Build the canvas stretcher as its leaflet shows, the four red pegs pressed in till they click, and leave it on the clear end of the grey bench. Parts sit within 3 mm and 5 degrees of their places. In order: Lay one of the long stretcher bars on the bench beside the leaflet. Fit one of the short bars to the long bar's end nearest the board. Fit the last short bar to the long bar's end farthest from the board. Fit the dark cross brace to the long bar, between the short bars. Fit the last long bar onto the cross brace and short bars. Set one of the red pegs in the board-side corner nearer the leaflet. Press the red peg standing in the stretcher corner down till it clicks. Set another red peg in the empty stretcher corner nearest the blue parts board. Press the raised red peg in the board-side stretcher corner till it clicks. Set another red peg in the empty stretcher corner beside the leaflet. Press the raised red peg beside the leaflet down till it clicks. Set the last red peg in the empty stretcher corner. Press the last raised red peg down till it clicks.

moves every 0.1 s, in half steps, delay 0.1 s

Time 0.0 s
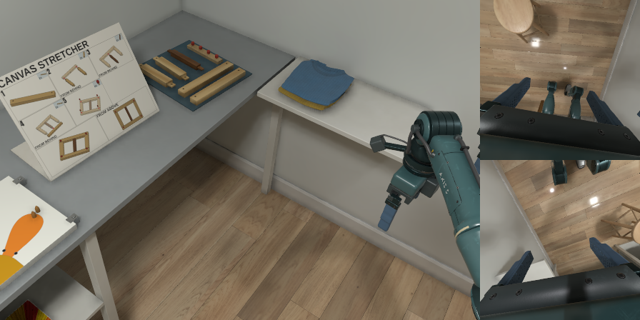C546 R660697446500600500432500427110e734655456 L591680395501600500568499573110e599639321

hold
B502500501
B507499502
B515498504
B523497507
B531496509
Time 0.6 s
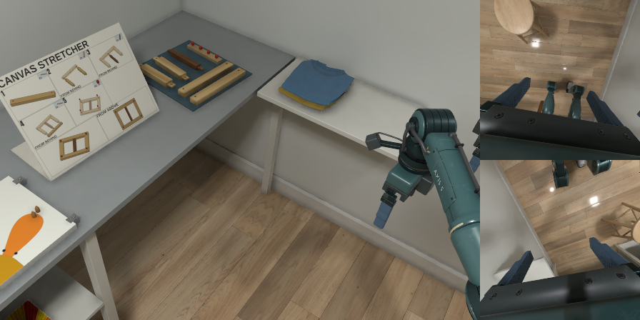C546 R656697448499600500433500426110e731655458 L588680397501600501567499574110e597639323

B538495511
B545494513
B551493515
B556493517
B560492518
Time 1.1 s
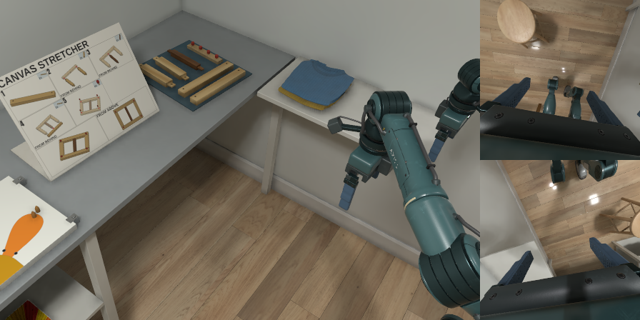C546 R636697463500600500436500423110e712655475 L570680409501600501564499577110e584639334

B565492519
B569491520
B571491521
B572491522
B573492522
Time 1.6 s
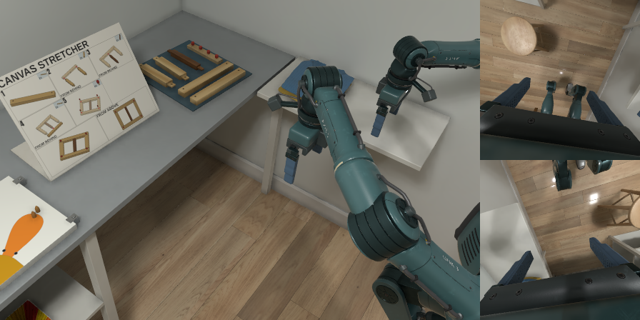C546 R604697485500600500442500419110e680655501 L542680426501600501558499581110e562639352

B573491522
B573491522
B571491521
B569492521
B566492520
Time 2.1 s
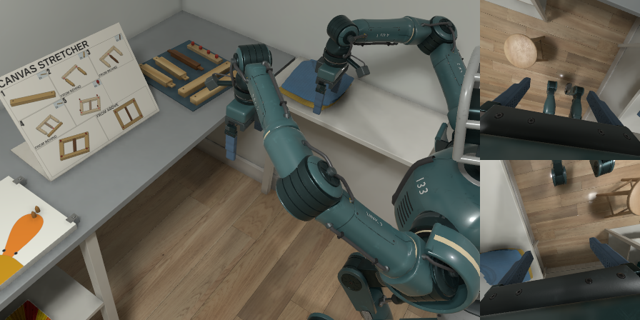C546 R570697504500600500448500415110e641655528 L513680440501600501552499585110e535639370

B562492519
B557493517
B552493515
B546494513
B539495512
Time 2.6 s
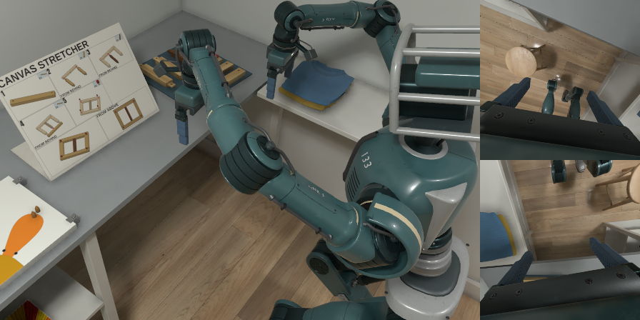C546 R536697520500600500454500411110e607655547 L483680452501600501546499589110e513639382

B532496510
B525496507
B518497505
B510499503
hold
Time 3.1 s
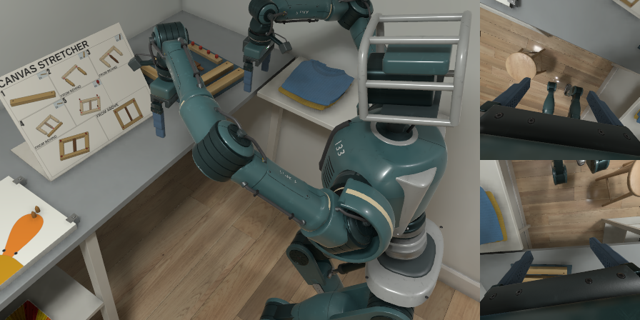C546 R522697526500600500457500410110e590655557 L471680457501600501543499590110e501639389

B501500500
hold
B503499501
B505499502
B506499502
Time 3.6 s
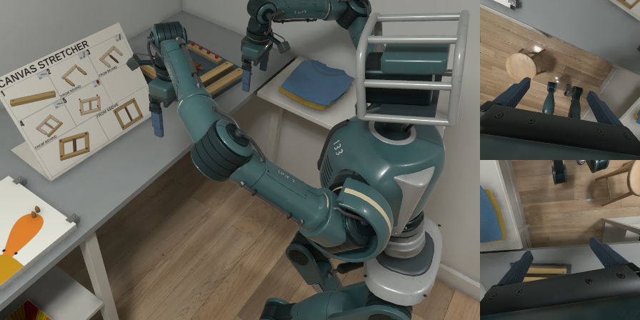C546 R521697526500600500457500410110e588655557 L470680457501600501543499590110e500639389

B506499502
B507499502
B508499502
B508499502
B509499503
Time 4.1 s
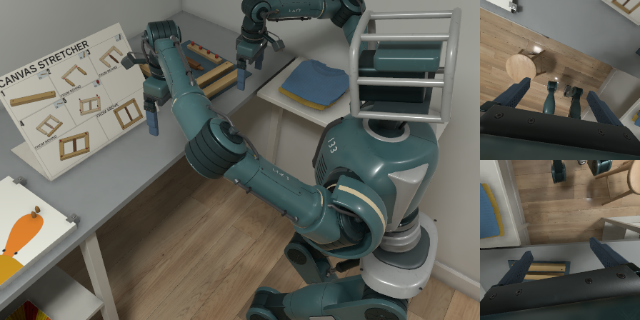C546 R517697527500600500457500409110e585655559 L467680458501600501542499591110e497639390

B510499503
B510499503
B510498503
B511498503
B511498503
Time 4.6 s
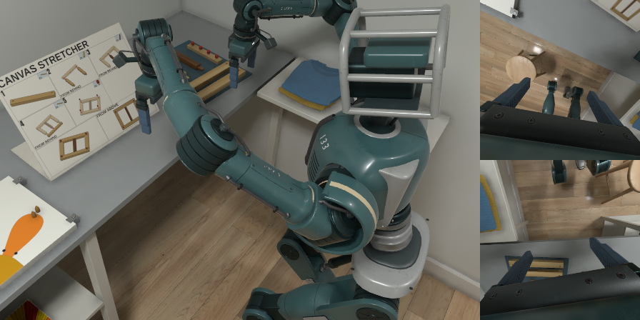C546 R512697529500600500459500409110e579655562 L462680459501600501541499591110e493639392

B511499503
B511499503
B511499503
B510498504
B510498504
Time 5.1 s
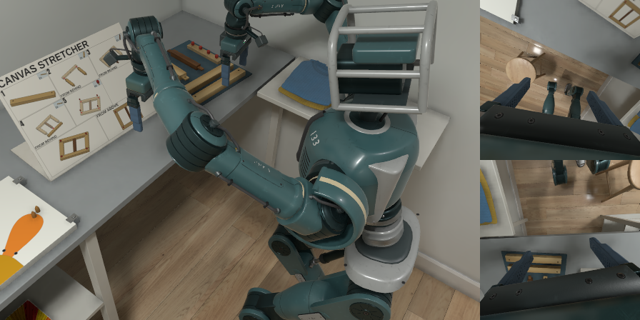C546 R505697532500600500460500409110e573655565 L457680461501600501540499592110e489639394

B510499503
B509499502
B508499502
B508499502
B507499502
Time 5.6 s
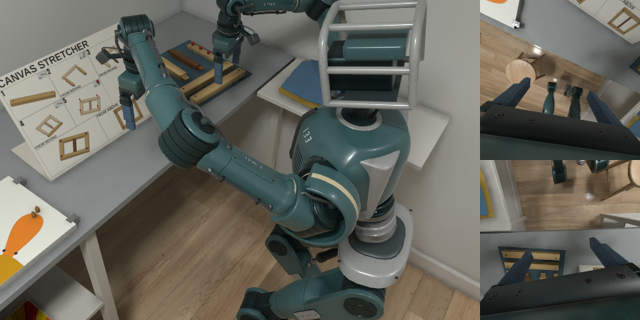C546 R501697533500600500461500408110e567655567 L453680462501600501539499592110e485639396

B506499502
B505499502
B505499502
hold
B502500500
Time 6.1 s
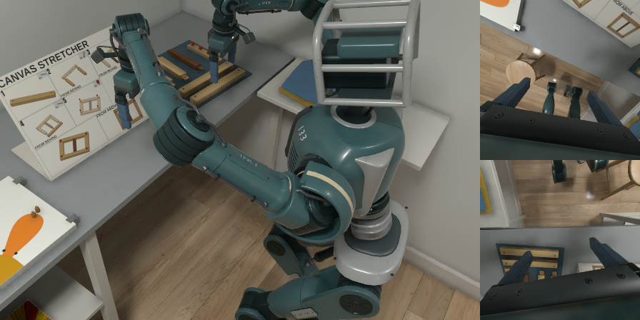C546 R497697534500600500461500408110e564655569 L450680463501600501539499592110e483639397

hold
hold
B501500501
hold
B501500500
B501500500
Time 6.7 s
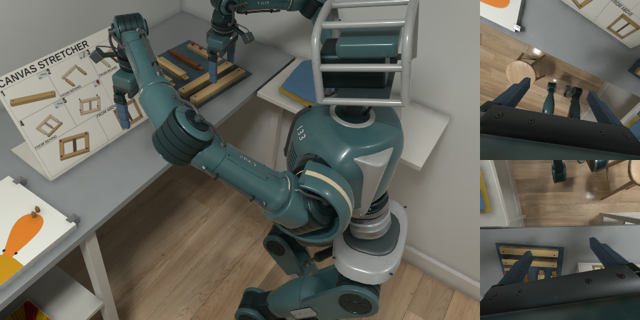C546 R497697534500600500461500408110e563655569 L450680463501600501539499592110e482639397

B502499501
B503499501
B503499501
B503500501
B503500501
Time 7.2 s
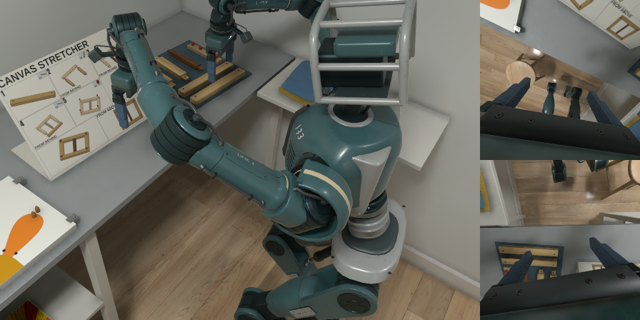C546 R496697535500600500461500408110e561655570 L448680464501600501538499592110e481639397

B503500501
B504499501
B504499501
B504499501
B505500501
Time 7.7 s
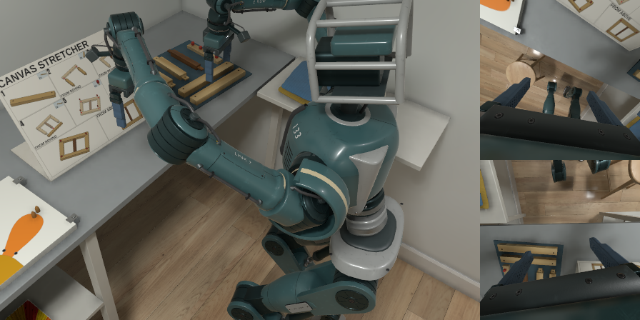C546 R494697536500600500462500408110e559655571 L447680464501600501538499592110e480639398

B505500501
B505499502
B505499502
B505499502
B505499501
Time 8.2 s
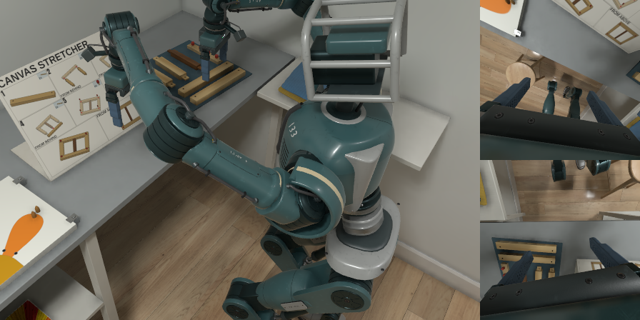C546 R491697536500600500462500407110e556655572 L445680465501600501538499593110e478639399

B506499501
B506500502
B506500502
B505499502
B505499501
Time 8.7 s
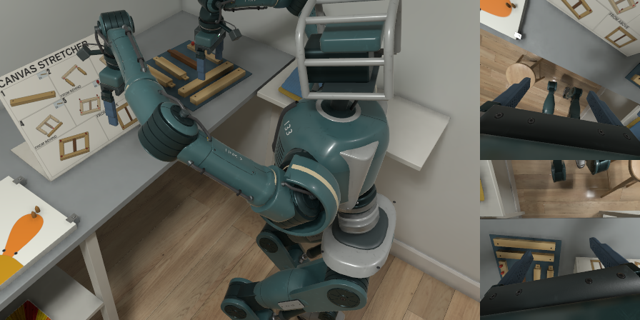C546 R488697537500600500463500407110e553655573 L442680465501600501537499593110e476639399

B505499502
B506499502
B506499502
B506499501
B505499501
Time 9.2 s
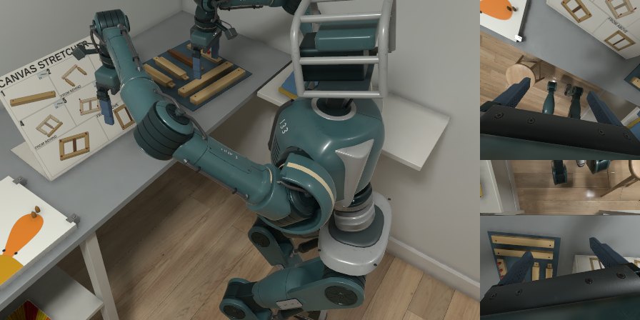C546 R485697538500600500463500407110e550655575 L439680466501600501536499593110e474639400

B505500501
B504500502
B504499502
B499500500
hold
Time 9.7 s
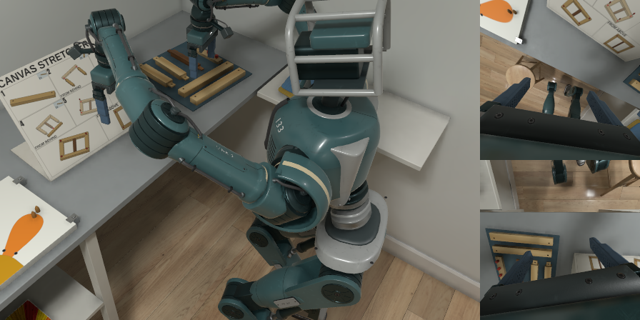C546 R482697539500600500464500407110e547655576 L437680466501600501536499593110e472639401

hold
hold
hold
hold
hold
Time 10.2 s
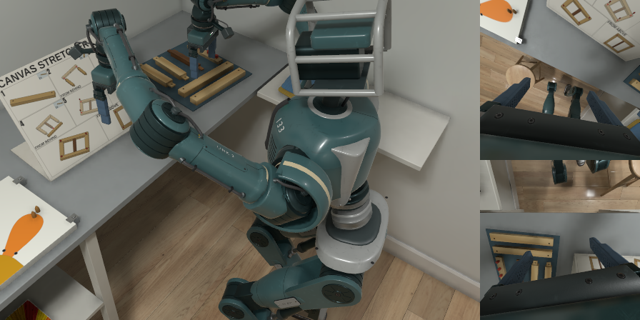C546 R483697539500600500464500407110e548655575 L437680466501600501536499593110e472639401

hold
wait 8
B498500500
B496501499
B495501498
B495501498
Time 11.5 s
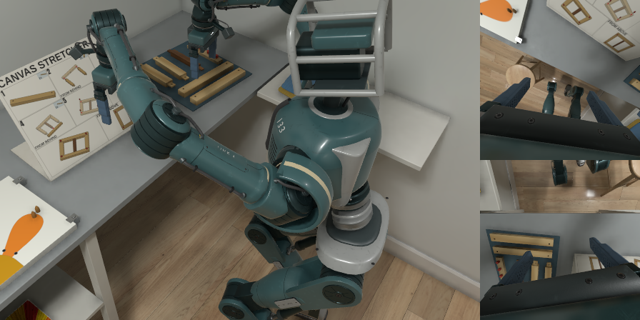C546 R483697539500600500464500407110e549655575 L438680466501600501536499593110e473639400

B501499500
B506495501
B510487501
B511481500
B511481500
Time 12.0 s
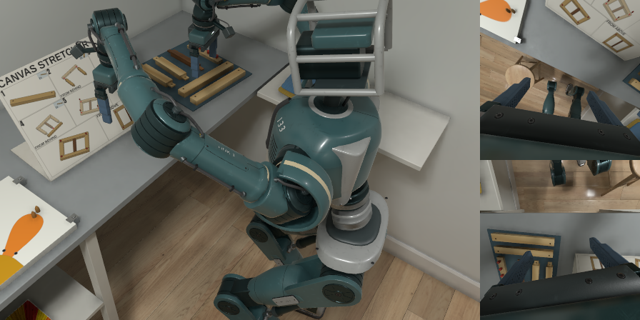C546 R483697541500600500464500407110e548655577 L438680468501600501536499593110e472639403

B508487500
B506495501
B514500504
B530501508
B545499513
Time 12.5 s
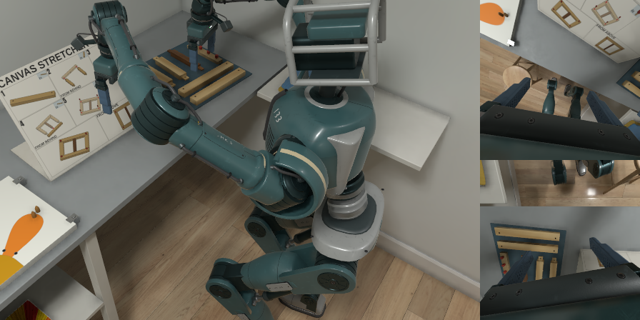C546 R481697548499600500464500407110e545655585 L436680475500600501536499593110e470639410

B553498515
B554498515
B547499513
B534499510
B516500505
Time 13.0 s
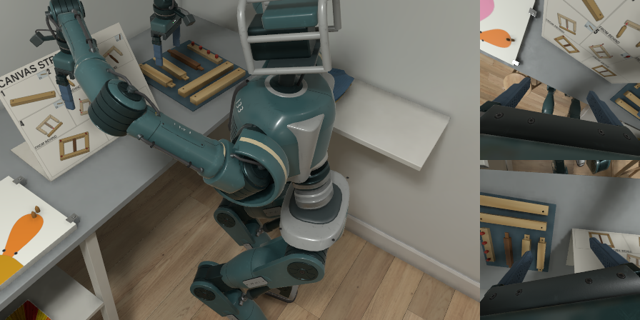C546 R452697553500600500469500405110e516655593 L411680478501600501531499595110e449639415

hold
hold
hold
hold
hold
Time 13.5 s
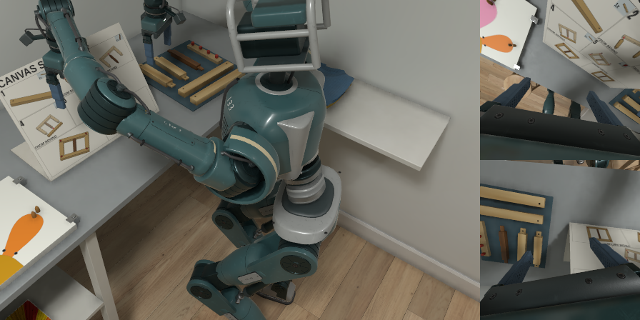C546 R448697553500600500469500405110e511655594 L407680478501600501530499595110e446639415

hold
R495500486 L504500488
R486502470500502500500 L509500471
R476506441502506503500 L516500442500496500500
R465516419503512508500 L524500419500494500500
R461542410504518509500e443488454 L529500396500490500500e529504399
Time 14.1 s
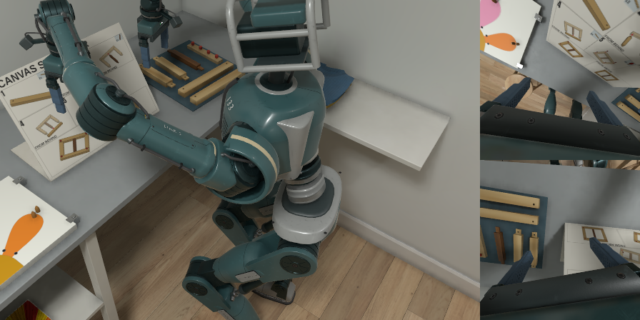C546 R446697549500600500468500405110e506654591 L409680474500600501530499595110e447639408

R460570413505524511500 L534500385500486500500e537508390
R467596430506526513500 L537500379499484498500e542520389
R476612449506526513500 L537500379499484498500e545530394
R485622469505524511500 L535500380499484498500e548538402
R490618483506522508500 L536498381499484498500e550546408
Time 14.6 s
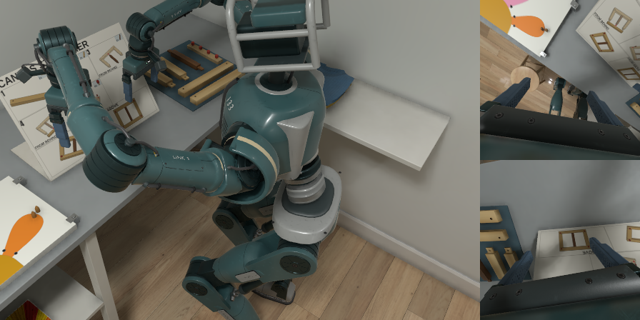C546 R437717527490599506449500414110e492654580 L418680443500600501518499598110e457643380

R496602491505514507500 L534498382497486500500e549554416
R498582497503508505500 L532500389497486500500e546558426
R500556500 L528500404e538552443
R500534500 L523500425499494498500e533540460
R500516500 L513498449e526522474
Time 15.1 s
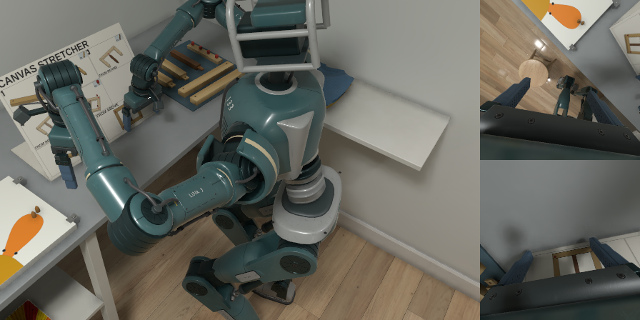C546 R436741524486598511439500421110e485663576 L427680414500600501506499600110e469657360

L508498470e520506486
L504500485e511500495
hold
hold
hold
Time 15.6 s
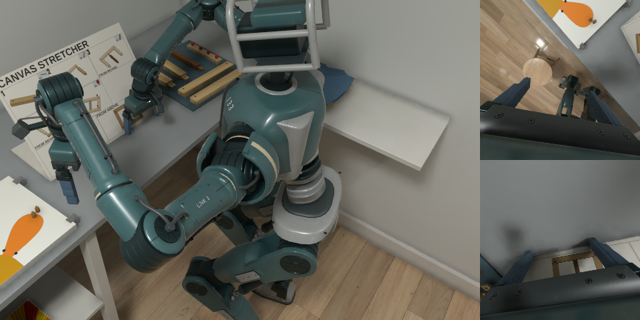C546 R435743524486598511439500421110e484664576 L429680406500600500505500600110e474660356

R496498505
R493498507
R490498507
R490500507
hold
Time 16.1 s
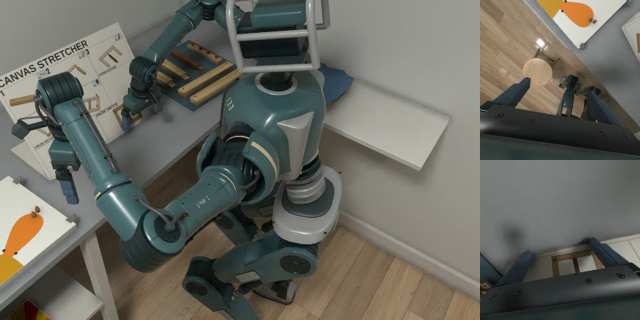C546 R434743525486598511439500421110e484664577 L429680406500600500505500600110e474660356

R498502504500500500500
hold
hold
R497500502500500500500
R493500505500498500500
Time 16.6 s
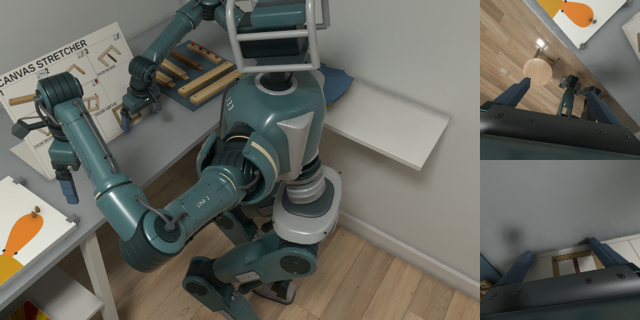C546 R434743526486598511439500420110e485664577 L429680406500600500505500600110e474660356

R489500508500496500500
R485502510500494500500
R482502513500494500500
R480502514500492500500
R480500514500492500500
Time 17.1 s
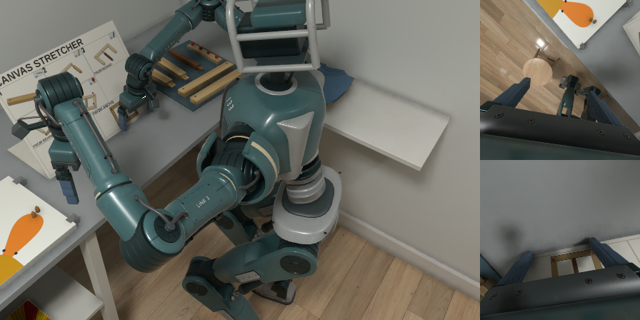C546 R430743528486598510443500418110e485665578 L429680406500600500505500600110e474660356

R479500515500492500500
R480500514500492500500
R481502511500492500500
R484502509500492500500
R489500508
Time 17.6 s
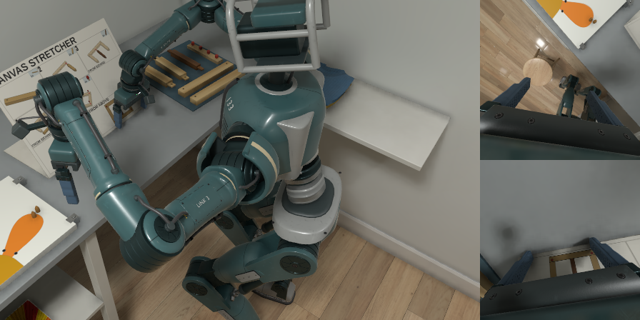C546 R425743532486599509449500414110e484667578 L429680406500600500505500600110e474660356

R493500505498496501500
R495500503
hold
hold
hold
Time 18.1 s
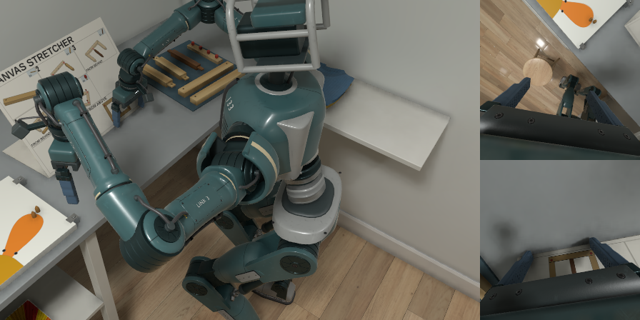C546 R424743533485599508451500413110e484667578 L429680407500600500505500600110e474660356

R508494494
R516488491
R511478492
R506468498500502500500
R509448509500510500500
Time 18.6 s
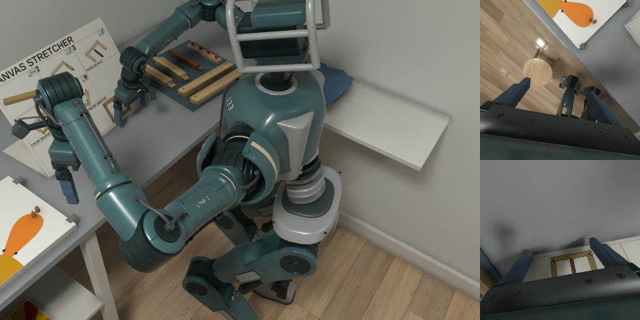C546 R426740531485599508451500413110e485666579 L429680407500600500505500600110e474660356

R518434519500520500500
R532442531499544498500
R541462540499568498460e532468517
R541478540498582497460e526474513
R538486532498584497460e523482511 L500500500
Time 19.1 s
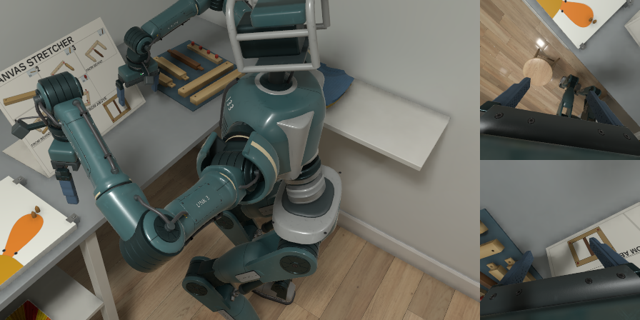C546 R432727538488599512427500432109e492659582 L429680407500600500505500600110e474659356

R534492530497586500460e520488511
R532496528497586500460e521490512
R532496528497586500462e522492514
R532498528497586500500e523494515
R532498528498586501500e527494518
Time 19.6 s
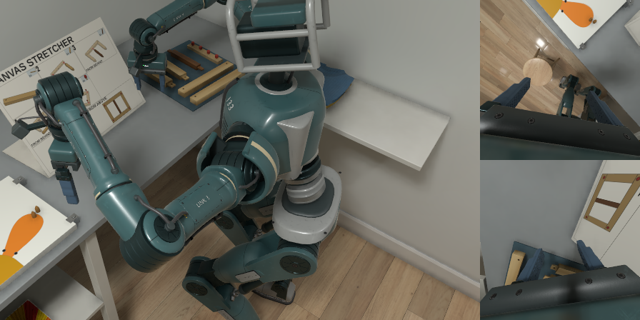C546 R441725547501599513401500510060e497655586 L429680407500600500505500600110e474659356

R532500528498586501500e530496518
R531500527497586502500e533496518
R530500525497586502500
R528498526498586504500
R530500528500586503500
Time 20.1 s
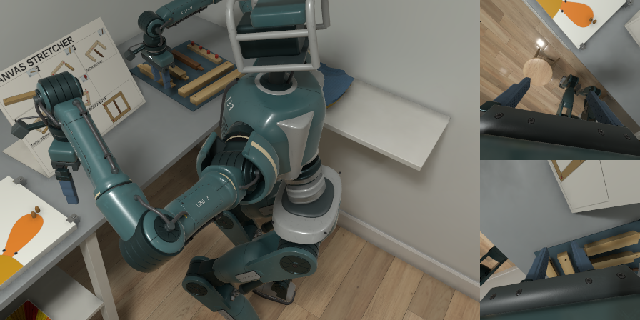C546 R449725553508599507431500572044e506654591 L429680407500600500505500600110e474659356

R530500528500588503500
R528502526500588503500
R528500526500586503500e542516524
R528500526500586503500e546520526
R530500528501586502500e546530526
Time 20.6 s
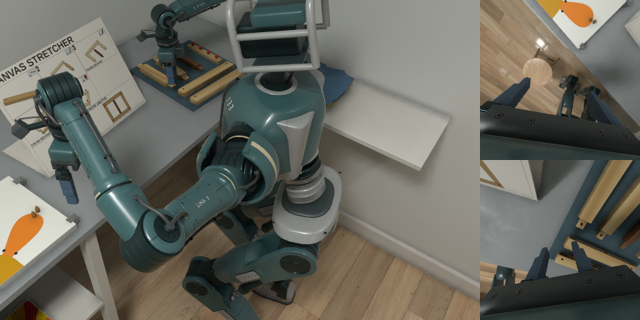C546 R456725561508600500503500600044e517656597 L429680406500600500505500600110e474659356

R530500528501586502500
R530502528501586502500
R527500528502586503500e547524518
R527500528504586502500e543528516
R528502529503586500500e543522512
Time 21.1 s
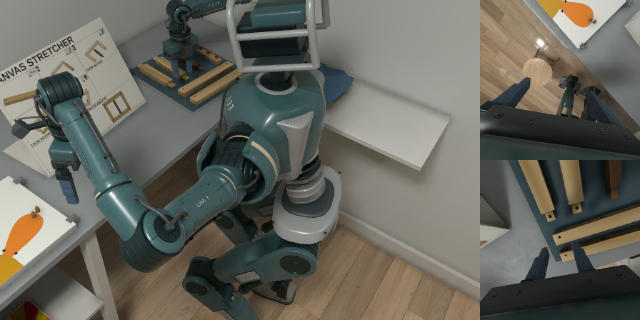C546 R464725568503600496572501569044e529662603 L429680407500600500505500600110e474659356

R528502529503586500500
R528502529503586500500
R529502531504586499500e540530508
R530504532503586498500
R534506535503584498500
